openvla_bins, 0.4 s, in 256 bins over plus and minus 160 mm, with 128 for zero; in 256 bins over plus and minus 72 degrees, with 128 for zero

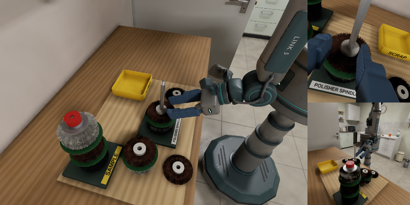R 64 -2 594, -86 15 50, 25 -73 64, 43. Camera 1443, 1 -67 -74

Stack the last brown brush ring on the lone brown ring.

102 132 143 128 128 128 123
